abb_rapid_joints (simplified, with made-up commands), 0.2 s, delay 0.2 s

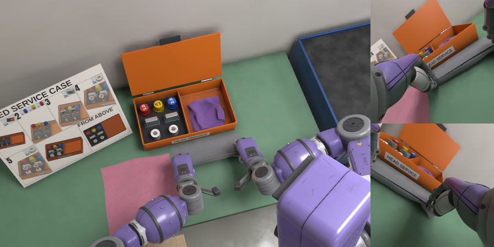R joints 83 33 -105 123 5 -94 107, 439 -65 31, 28 -4 -96, 95 -13 28, 0, tips 16 41 122, 23 54 124, 6 52 123, -10 43 56. L joints 82 53 -102 123 1 -63 92, 466 131 30, 28 -4 -96, -95 13 -28, 0, tips 15 -41 123, 22 -55 125, 4 -56 125, -13 -50 122. Torso joints 493. Base. Camera 69 255 1300, 39 -13 -91, -38 -93 -3
T_ROB_R: MoveAbsJ [82.9,33.0,-105.4,122.6,5.1,-94.0,107.4], v10, fine, tool0;
T_ROB_R: g_MoveTo 0.0;
T_ROB_R: Set_thumb [16.2,41.2,122.4];
T_ROB_R: Set_index [23.3,53.6,124.3];
T_ROB_R: Set_middle [6.2,52.0,123.4];
T_ROB_R: Set_ring [-9.9,42.8,56.0];
T_ROB_L: MoveAbsJ [81.7,53.0,-101.5,122.9,1.3,-62.6,91.7], v10, fine, tool0;
T_ROB_L: g_MoveTo 0.0;
T_ROB_L: Set_thumb [15.5,-40.8,123.0];
T_ROB_L: Set_index [21.7,-54.9,125.2];
T_ROB_L: Set_middle [3.6,-55.7,125.2];
T_ROB_L: Set_ring [-12.8,-49.5,121.8];
Set_torso [493.2];
Set_base [0.0,0.0,0.0];

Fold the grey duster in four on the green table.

T_ROB_R: MoveAbsJ [81.4,33.1,-106.7,126.1,4.8,-97.1,108.7], v80, fine, tool0;
T_ROB_R: g_MoveTo 0.4;
T_ROB_R: Set_thumb [16.3,51.9,118.3];
T_ROB_R: Set_index [21.9,47.1,121.7];
T_ROB_R: Set_middle [5.8,48.5,121.4];
T_ROB_R: Set_ring [-9.9,42.8,55.9];
T_ROB_L: MoveAbsJ [80.8,54.2,-103.6,126.8,-0.2,-65.4,93.0], v80, fine, tool0;
T_ROB_L: Set_thumb [17.2,-53.7,117.9];
T_ROB_L: Set_index [20.5,-44.9,121.2];
T_ROB_L: Set_middle [4.3,-51.4,123.1];
T_ROB_L: Set_ring [-12.8,-49.9,121.8];
Set_base [0.1,-0.2,0.0];
